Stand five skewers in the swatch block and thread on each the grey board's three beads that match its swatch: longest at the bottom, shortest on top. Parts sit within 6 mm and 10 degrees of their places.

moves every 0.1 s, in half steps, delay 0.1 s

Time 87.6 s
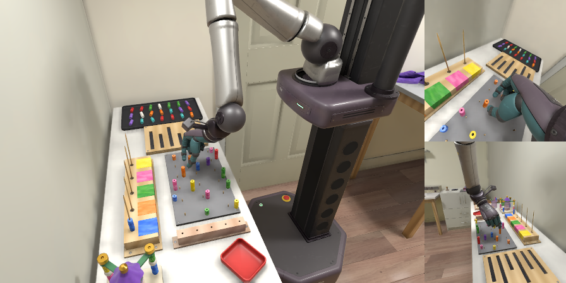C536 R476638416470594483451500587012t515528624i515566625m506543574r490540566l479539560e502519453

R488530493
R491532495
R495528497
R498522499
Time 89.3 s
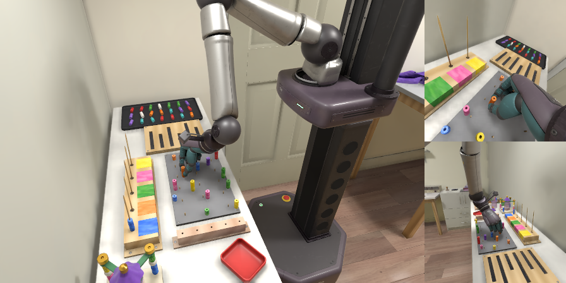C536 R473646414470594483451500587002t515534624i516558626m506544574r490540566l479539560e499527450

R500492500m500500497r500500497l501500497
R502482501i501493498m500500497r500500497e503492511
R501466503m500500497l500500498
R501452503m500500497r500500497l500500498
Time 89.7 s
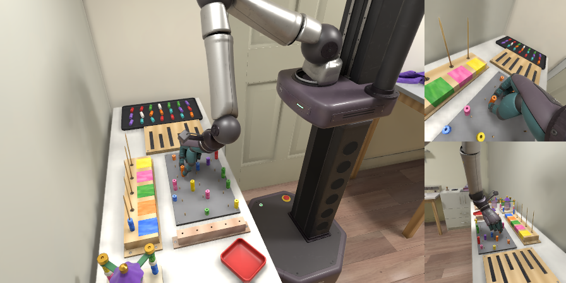C536 R473645414470594483451500587001t515535624i516558626m506544570r491540562l479539556e500526450

R497434494
R489422483m500500497r499501498l500501498
R473418461
R458420442
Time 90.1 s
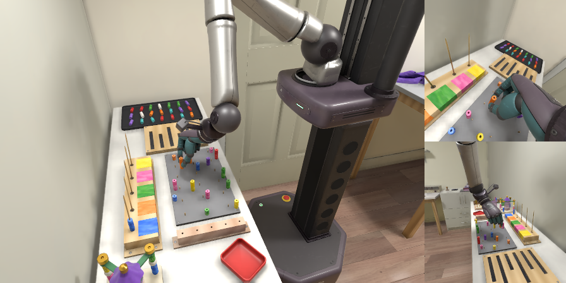C536 R473634413470594483451500587001t515535624i516558626m506544567r490540559l479540554e503518453

R449428425m500501498r500502499l500501499
R444434418
R442438417
R440438416
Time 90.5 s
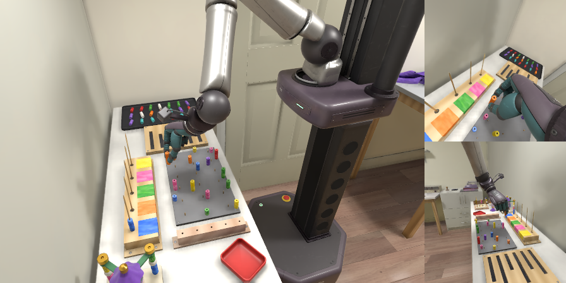C536 R464621401470594483452500587002t515535624i516558626m506545564r490542557l478541552e506514450

R442438417e494520460
R443440420
R450448428
R457456441
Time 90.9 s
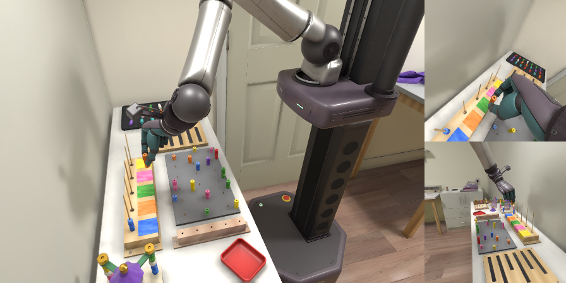C536 R453610385471594484451500587002t515535624i516558626m506545564r490542557l478541552e506516443

R469466456
R479476471
R487490486
R495502497
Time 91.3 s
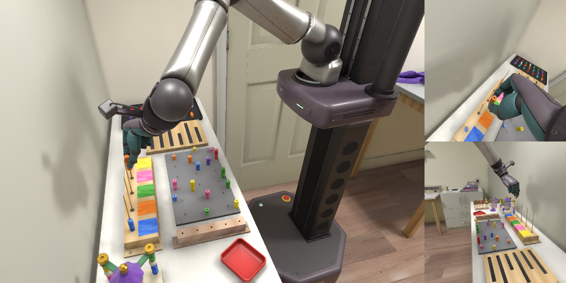C536 R447604376471594484452500587002t515535624i516558626m506545564r490542557l478541552e506519437

R497508505
R499508506
hold
hold
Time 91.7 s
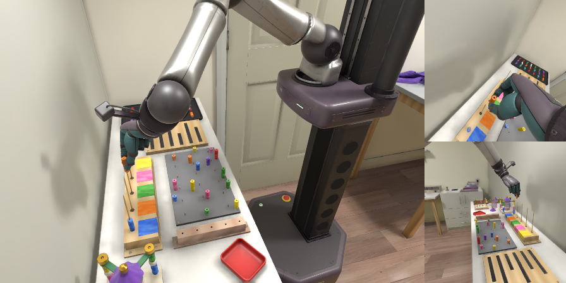C536 R445605376470594483451500587002t515535624i516558626m506545564r490542557l478541552e505520436

hold
R495502497
R487504491
R487508491i501492497
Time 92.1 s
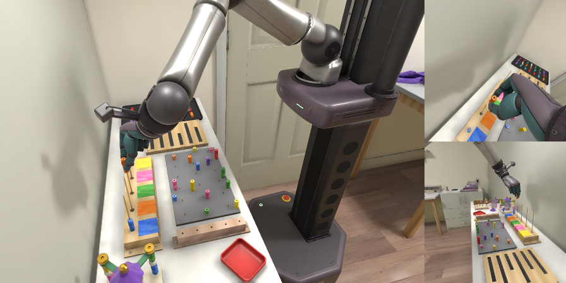C536 R445605375470594483451500587002t515535624i516558626m506545564r490542557l478541552e505521436

R491508495t500506499
R498508499
R502510501
R502512501
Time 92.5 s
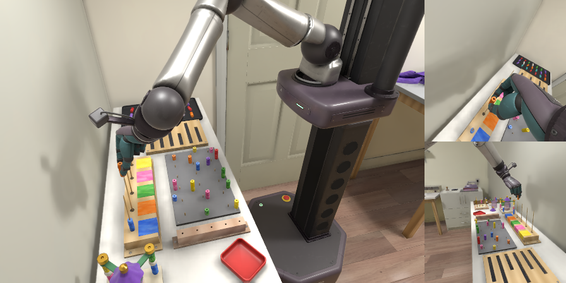C536 R443607374470594483451500587003t515533625i516556625m506545564r490542557l478541552e505523434

R501516503
R501524503
R501532503
R501546503
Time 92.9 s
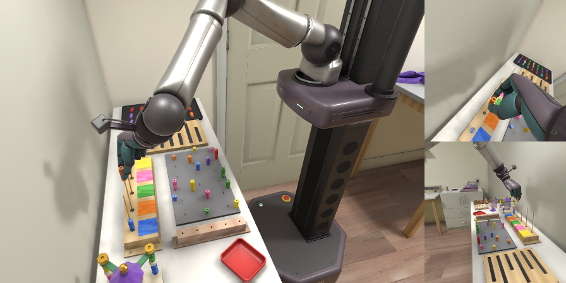C536 R443611374470594483451500587003t515533625i516556625m506545564r490542557l478541552e504525434

R500558504
R500576504
R500584504
R500584504t501508497i501494498
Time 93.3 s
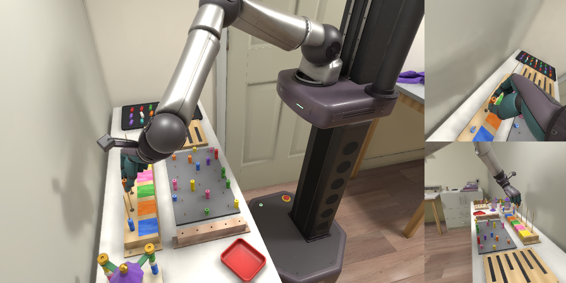C536 R443623374470594483451500587003t515533625i516556625m506545564r490542557l478541552e502530432

R500576504
R501560503
R501546503
R501530503
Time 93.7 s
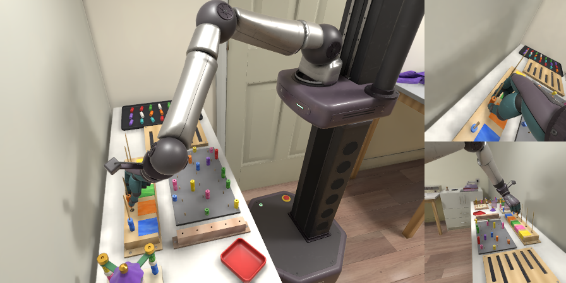C536 R443636374470594483451500587002t515534624i516557625m506545564r490542557l478541552e500539429

R501518503
R501508503
hold
hold
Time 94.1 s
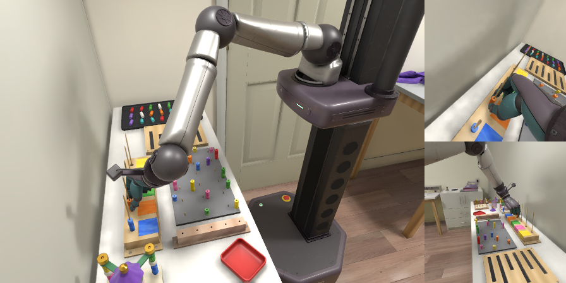C536 R442639374470594483451500587002t515534624i516557625m506545564r490542557l478541552e500542428

hold
hold
Rt501505499i501495499
Rt500502500i500498500
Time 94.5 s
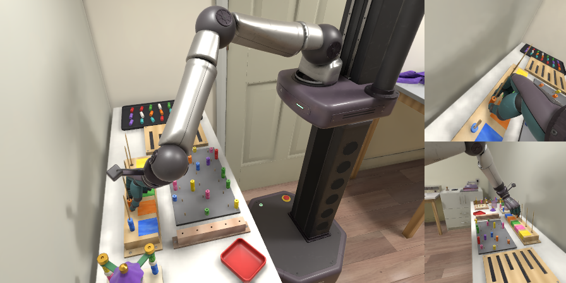C536 R442639374470594483451500587002t515534624i516557625m506545564r490542557l478541552e500542428

Rt500499500i500501500
Rt500497500i500503500
Rt500495499i499505499
Rt500496500
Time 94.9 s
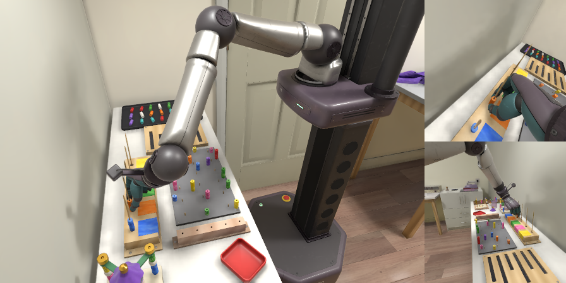C536 R442639374470594483451500587006t515532624i516559626m506545564r490542557l478541552e500542428

Rt500498500i499505500m500500502r500499502l500499502
Rm500499507r500499504l500499504
R503496504l500499503
R510496507m500501504
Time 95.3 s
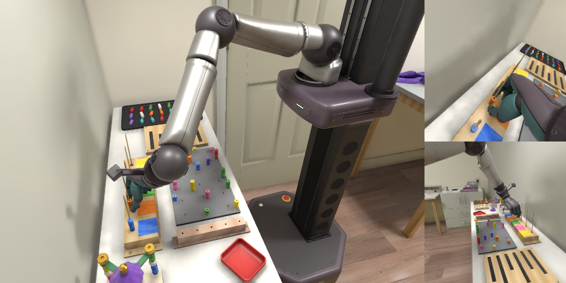C536 R442639374470594483451500587011t515529624i515565625m507544568r490541560l478540555e500542428

R520494513m500500502r500500502l500500502
R538492522m500500502
R553488533r500500502
R574490544m500500502r500500502l501500502
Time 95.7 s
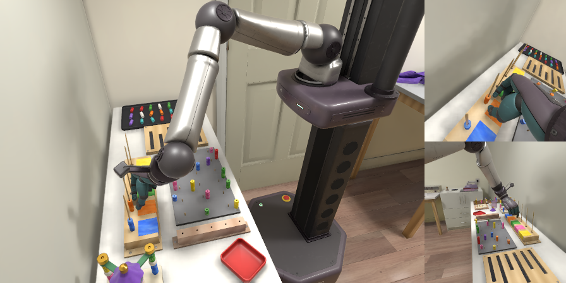C536 R447639377470594483451500587011t515529624i515565625m507544572r490541563l478540557e500539429

R591490555r500500502
R604492564r500500502
R611494568m499500501l500499501e508456532
R615494570r500499501e508460532
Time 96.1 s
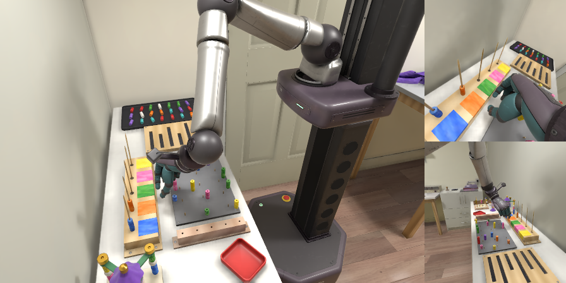C536 R463637386470594483451500587011t515529624i515565625m507544573r490541565l479540559e501530435

R615494570
R614494572
R614494572
R613494569
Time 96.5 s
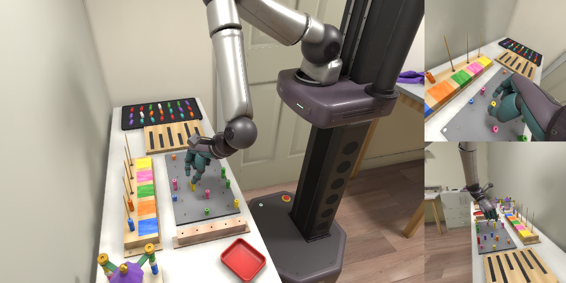C536 R483636399470594483451500587011t515529624i515565625m506544574r490540566l478539560e503523439

R608494566
R595496560e504492500
R578496548
R558498535
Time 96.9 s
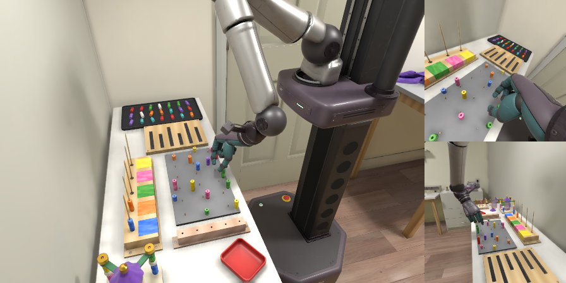C536 R502635410470594483451500587011t515529624i515565625m506544574r490540566l478539560e505519440

R541500526
R523504517
R508508511
R501510507
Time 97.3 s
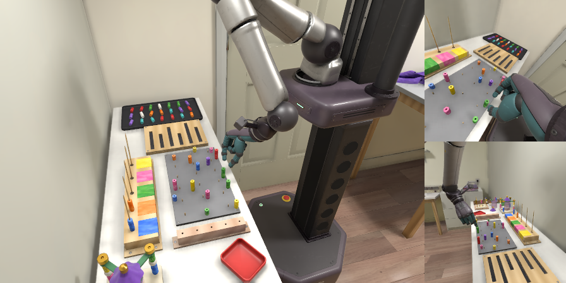C536 R509636414470594483451500587011t515529624i515565625m506544574r490540566l478539560e505519439

R499508506
R500504504
hold
hold
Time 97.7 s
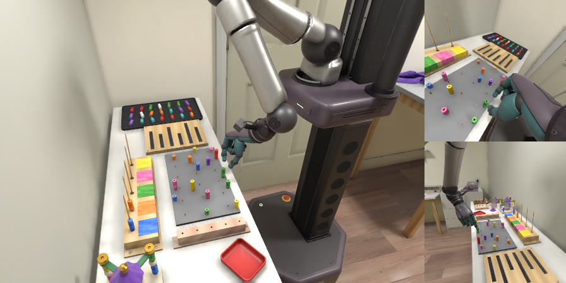C536 R508637415470594483451500587011t515529624i515565625m506544574r490540566l478539560e505520439

R496506500
R492514498
R489524494
R489532494
R491532495
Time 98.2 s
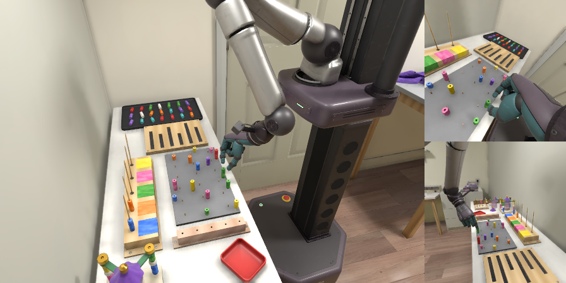C536 R507640414470594483451500587011t515529624i515565625m506544574r490540566l478539560e504522438

R494530499
R497520501
R499514502
hold
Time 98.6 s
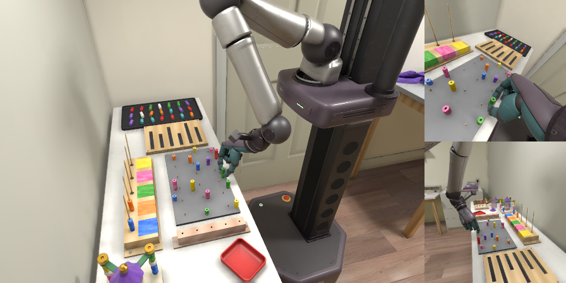C536 R505645413470594483452500587011t515529624i515565625m506544574r490540566l478539560e502527436

hold
hold
Rt500504500i500495500
hold
Ri500495500
